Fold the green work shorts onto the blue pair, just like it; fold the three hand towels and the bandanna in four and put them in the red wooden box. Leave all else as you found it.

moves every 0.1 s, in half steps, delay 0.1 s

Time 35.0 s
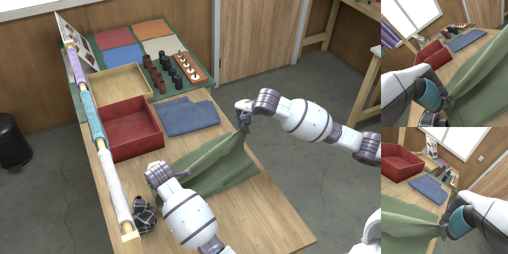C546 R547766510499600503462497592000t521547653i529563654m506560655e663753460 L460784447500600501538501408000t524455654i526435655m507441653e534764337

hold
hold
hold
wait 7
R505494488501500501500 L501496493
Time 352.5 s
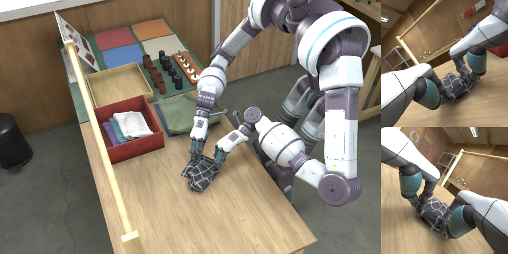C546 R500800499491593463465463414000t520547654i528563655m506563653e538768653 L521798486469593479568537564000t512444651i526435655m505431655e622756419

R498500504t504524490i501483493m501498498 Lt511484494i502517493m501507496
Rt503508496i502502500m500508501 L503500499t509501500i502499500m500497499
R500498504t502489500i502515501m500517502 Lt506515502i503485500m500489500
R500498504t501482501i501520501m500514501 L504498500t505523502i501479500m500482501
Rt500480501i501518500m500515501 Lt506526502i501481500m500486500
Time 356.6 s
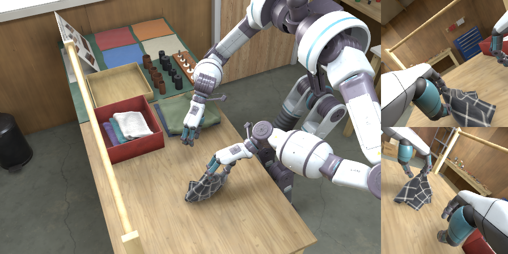C546 R495783508493599488449486415036t521530654i530586655m506586654e528766646 L517777453466593485584538539036t521470653i530414654m505414654e638712391

Lm501487503
Lm501487502
Lm500486502
Lm500486501
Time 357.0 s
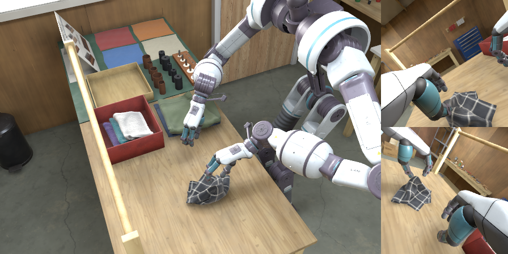C546 R495783508493599488449486415036t521530654i530586655m506586654e528766646 L517777453466593485584538539045t521470653i530414654m506397657e638712391

Lm500487500
Lm500489499
Lm500489498
Lm499490498
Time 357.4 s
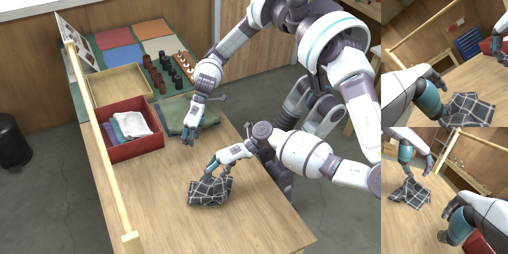C546 R495783508493599488449486415036t521530654i530586655m506586654e528766646 L517777453466593485584538539053t521470653i530414654m506381656e638712391

Lm500492498
hold
hold
hold
R504500488503500499500t500504500i500496500m500496500 L500498496501502498500i500501500m500504500
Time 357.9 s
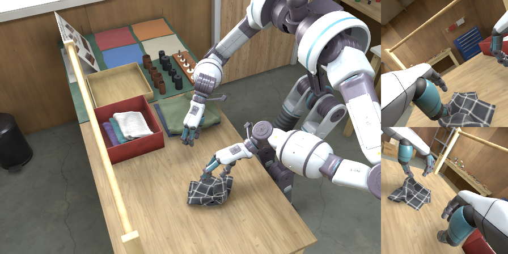C546 R495783508493599488449486415036t521530654i530586655m506586654e528766646 L517777453466593485584538539057t521470653i530414654m506373654e638712391

R509500478503498499500t500505499i500497499m500499500 L498496490504502497500m500508500
R515500463503494499500t501509498i500494498m500498499 L497494480506506496500m500510500
R518502453503492499500t500501500i500499500m500499500 L495494475509508496500m500510500
R518504448504490497500t500502500i500498500m500498500 L494490472509508496500m500510500
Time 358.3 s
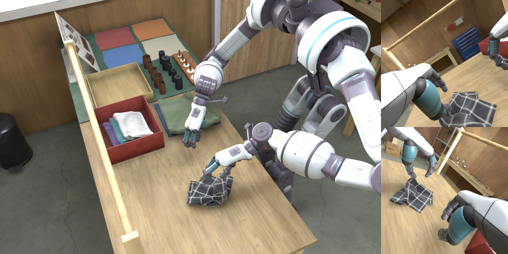C546 R497783502494599490452488413025t522537653i530581654m506584654e526768639 L516776450467594489586534537051t521470653i530415654m506384654e640706390

R519506449504490497500t500505499i500496500m500497500 L492488471512508495500m500511500
R519508449504490497500t500498500i500501500m500499500 L490486470512508495500t500504500m500511500
R519508449504490497500 L490484468512510495500m499511500
R518510448504490497500 L491484466512510495500m499511500
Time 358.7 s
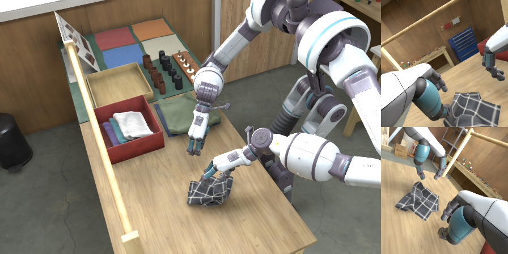C546 R501785492496600492458491410026t522536653i530581654m506582654e524769628 L515773445471596498590528534047t521473653i530415654m506398654e644697388

R517512450504490497500 L487482464512510495500t500502500m500511500
R517514450504490497500 L486482461514512494500t500502500m500510500
R517518455503490499500 L484480460517514493500i500499500m500506500
R513524457504492500500 L483478460519516494500t501494500i500504500m500499500
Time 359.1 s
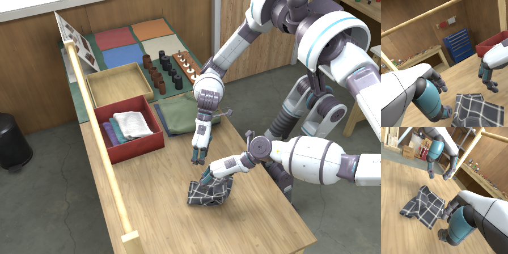C546 R504787483498600495463494407028t522534653i530582654m506582654e522770620 L513770439474596508593522529043t521475653i530415654m506410654e647691387

R512528459504494497500 L483476460521516495500t500499500i500500501m500501500
R509534464504494497500e494500468 L483476460521516495500t500497500m500504500
R508538471503492499500 L483478462522516493500t500497500i500499500
R503540481 L484482469517514493500t501494500i500504499m500501500
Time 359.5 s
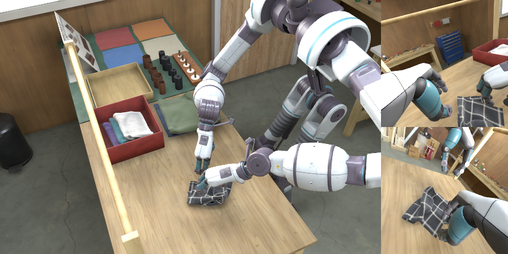C546 R507793475499600498468497405028t522534653i530582654m506582654e522771612 L510766431480595523597515521038t521472653i530415655m506413654e649684387

R504540488 L486484479512510495500t501486498i500509498m500502499
R503534495500500500500 L492488489506508496500t500499500i500499500m500501500
R501524498 L496492494504506497500
R500514500 L497496496t499506501
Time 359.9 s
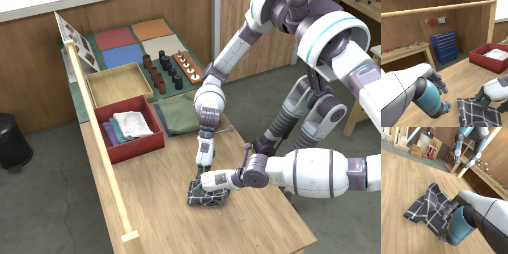C546 R508801473499600498470498405028t522534653i530582654m506582654e523772610 L507762428486594532598510515030t522466653i530417654m506415654e648683386

hold
L500500500
hold
hold
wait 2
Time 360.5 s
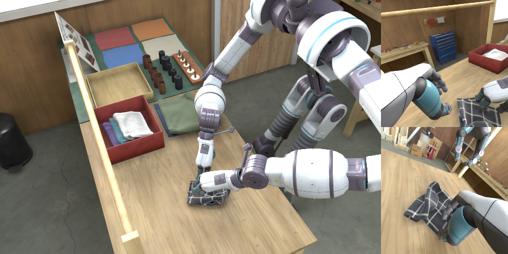C546 R508802473499600498470498405028t522534653i530582654m506582654e523772610 L507762427486594532598510514034t521469653i530415655m506415654e648683386

R500502500
R500506500
R500508500
R500508500
R500506500
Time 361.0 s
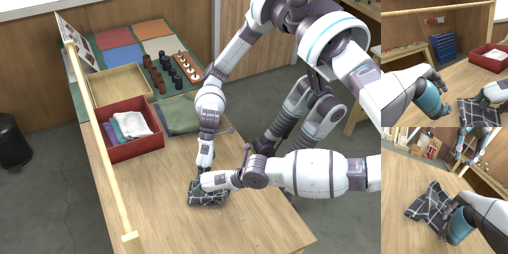C546 R508803473499600498470498405028t522534653i530582654m506582654e524772611 L507762427486594532598510514034t521469653i530415655m506415654e648683386

R500506500
R500506500
R500508500
R500508500
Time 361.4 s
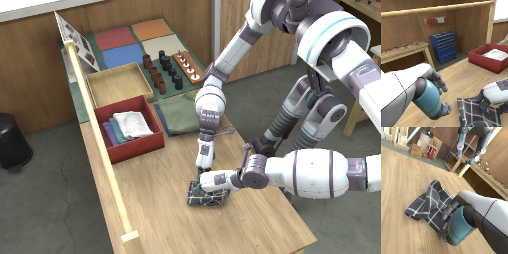C546 R508804473499600498470498405028t522534653i530582654m506582654e524773611 L507762427486594532598510514034t521469653i530415655m506415654e648683386

R500508500
hold
hold
R498508499
Rt500499501
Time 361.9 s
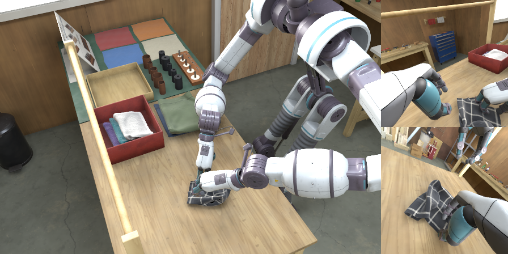C546 R508804473499600498470498405028t522534653i530582654m506582654e524772611 L507762427486594532598510514034t521469653i530415655m506415654e647683386

hold
Rt500502500
Rt500505499i500497500m500498500
Rt501510498i500494499m500496499
Rt502519495i500489497m500494498
R500506500t502524492i500486495m500492497
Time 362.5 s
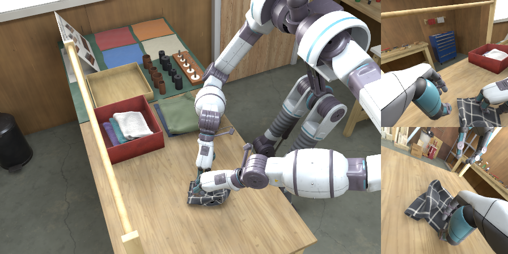C546 R508804473499600499470498405023t522536653i530579654m506580654e524772610 L507762427486594532598510514034t521469653i530415655m506415654e647683386

Rt502518494i500489497m500493498
R500502500
Rt501506499i500494499m500497500
R500504500t501507498i500493498m500497500
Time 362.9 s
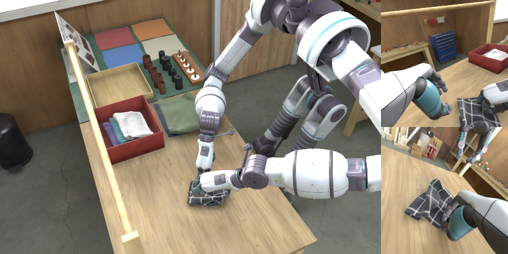C546 R508805473499600498470498405000t523555648i530569651m506571651e525773611 L507762427486594532598510514034t521469653i530415655m506415654e648683386

R500508500t501509497i499492497m500496499
Rt501510497i499491497m500496499
R500506500
Ri500490497m501497500
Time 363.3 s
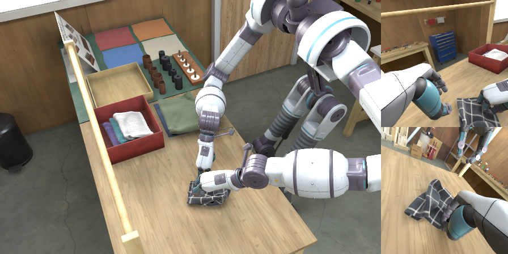C546 R508805473499600498470497405000t522556648i529569652m506569651e525773611 L507762427486594532598510514034t521469653i530415655m506415654e648683386

Rt502511496m500497500
Ri500489497m500497500
R500508500t502512495
Ri499489496m500497499
Rt502513495i499488496
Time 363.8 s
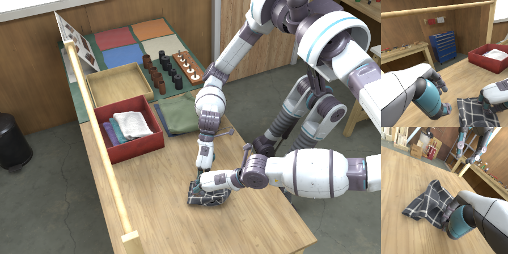C546 R507805473499600497470497405000t522556649i530568653m506565652e525773611 L507762427486594532598510514034t521469653i530415655m506415654e647683386

R500506500
Rt503514495
Rm501497499
R499508502t503515494i500488495
hold
Ri499487495
R502508501
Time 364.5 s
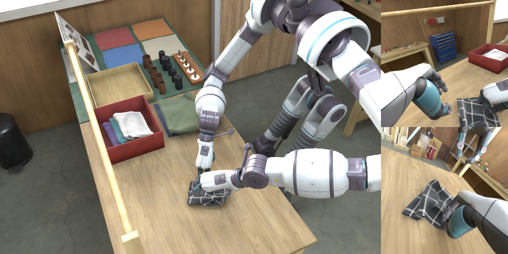C546 R507805473499600497470497405000t522556650i530567653m507564651e525773611 L507762427486594532598510514034t521469653i530415655m506415654e648683386

R502506501
R502492501500500500500
R502474501
R502450501497500501500m500497499
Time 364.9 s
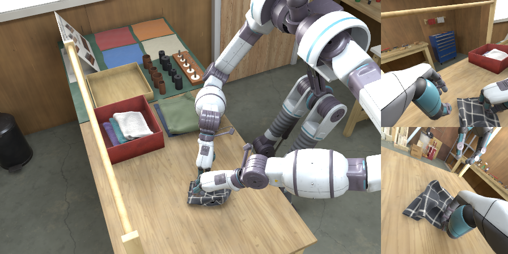C546 R508803473499600497470497405000t522556650i530568654m507563651e524773611 L507762427486594532598510514034t521469653i530415655m506415654e648683386

R502434501495500502500
R499428502490500502500
R499430502489500503500t500491504i500501501m499504503
R499454502t500495504i500498501m499501503
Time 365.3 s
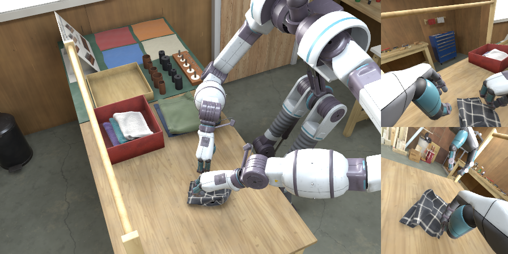C546 R508789473497600491470491405000t522555651i530568654m506564652e522771612 L507762427486594532598510514034t521469653i530415655m506415654e648683386

R500482500497500501500i500496500
Rt501504499i500496499m500499500
Rt501513495i500490496m501496498
R500500500t501512496i500491497
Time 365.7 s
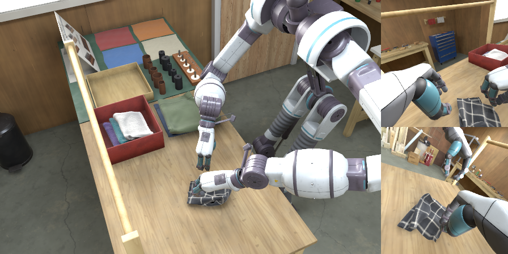C546 R508787473497599490470490405000t521553653i530566654m506563654e522771612 L507762427486594532598510514034t521469653i530415655m506415654e648683386

Rt501508497i500494498m500498499
R499502497500498500500t501502499i499498499m500503500
R499504493502496501500t500489500i500510500m500512501
R497506489503494499500t501481501i500519501m500517502
R495508484503492499500t500477501i500516501m500520501
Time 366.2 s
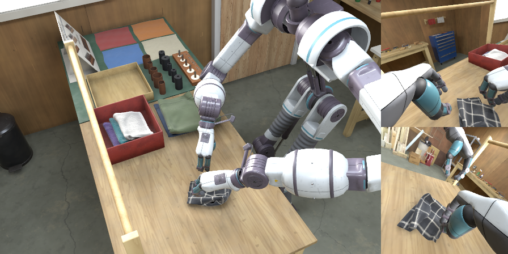C546 R507787472497600491472491404011t522543653i530575655m506574654e521770610 L507762427486594532598510514034t521469653i530415655m506415654e648683386

R493510483504490497500t500484500i500514500m500514500
R496512482505490498500m500509500
R495514484505490498500t500497500m500504500
R497516485504490500500
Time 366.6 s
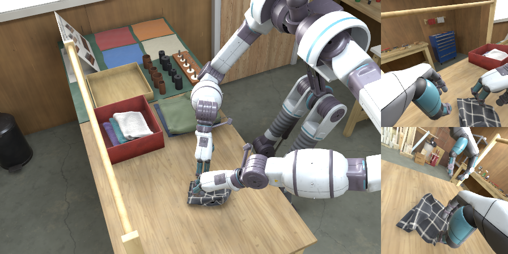C546 R506790468499600494479494403041t521528653i530589655m506589655e518768606 L507762427486594532598510514034t521469653i530415655m506415654e648683386

R497516487503490499500
R497516487503488499500
R497516489503490499500
R498518490503494499500
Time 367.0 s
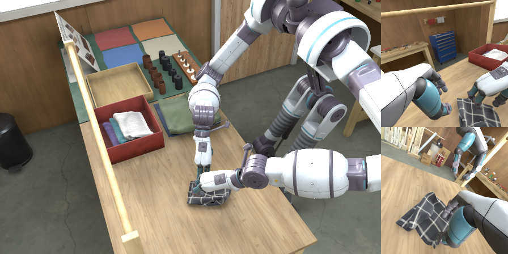C546 R506793466499600496486496401042t521527653i530589655m506589655e515767604 L507762427486594532598510514034t521469653i530415655m506415654e648683386

R501520494503494499500
R501520494
R500520496502496501500
R501520498503496499500
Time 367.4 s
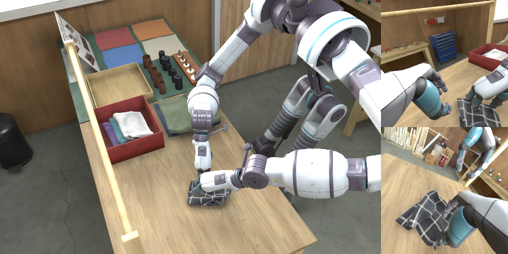C546 R506796465500600498489498401042t521527653i530589655m506589655e515767603 L507762427486594532598510514034t521469653i530415655m506415654e648683386

R498520499
R498518499
R500516500
R500510500
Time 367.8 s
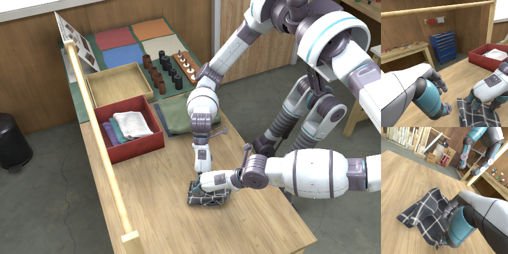C546 R506801465500600499490499400042t521527653i530589655m506589655e516767602 L507762427486594532598510514034t521469653i530415655m506415654e647683386

R500506500
hold
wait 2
R500502500
R500504500
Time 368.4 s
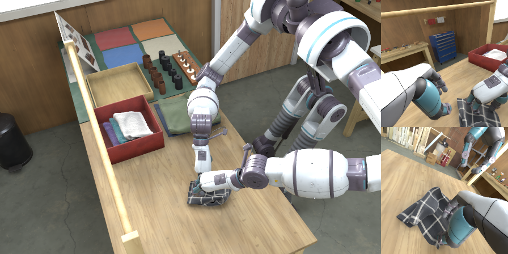C546 R506801465500600499490499400042t521527653i530589655m506589655e516767602 L507762427486594532598510514034t521469653i530415655m506415654e648683386

R500508500
R500508500
R500508500
R500506500
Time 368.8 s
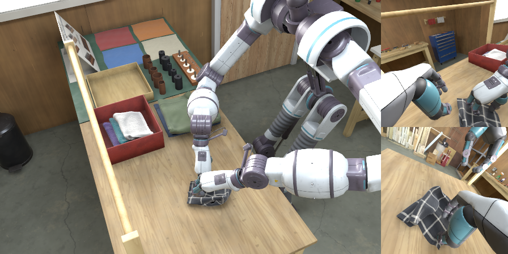C546 R506803465500600499490499400042t521527653i530589655m506589655e517768603 L507762427486594532598510514034t521469653i530415655m506415654e648683386

R500506500
R500506500
R500508500
R500508500
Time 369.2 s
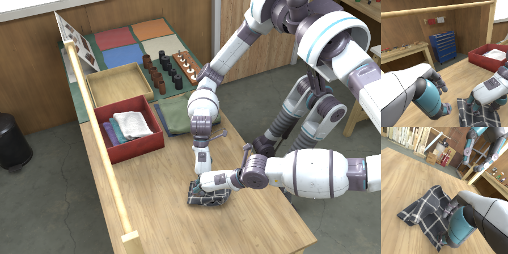C546 R506804465500600499490499400042t521527653i530589655m506589655e517768603 L507762427486594532598510514034t521469653i530415655m506415654e648683386

R500508500
R499508502
hold
Ri499501500
